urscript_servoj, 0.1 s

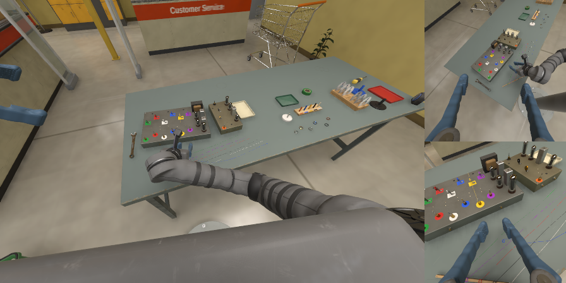R joints 32 -3 -70 105 37 -144 -50, 483 71 71, 73 -17 -66, -23 -97 0, 35. L joints 38 77 16 129 -109 118 -48, 378 329 451, 53 -43 -73, -79 -57 -24, 124. Camera 93 -9 618, 59 -7 -80, -12 -99 0
servoj([0.5658, -0.0524, -1.2232, 1.8339, 0.6406, -2.5140, -0.8679]) # right
rq_move(183) # right
servoj([0.6711, 1.3440, 0.2796, 2.2566, -1.8937, 2.0586, -0.8309]) # left
rq_move(0) # left

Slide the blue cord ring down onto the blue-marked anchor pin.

servoj([0.4679, -0.0388, -1.2746, 1.8420, 0.5767, -2.5233, -0.8000]) # right
servoj([0.6723, 1.3449, 0.2776, 2.2568, -1.8938, 2.0576, -0.8301]) # left
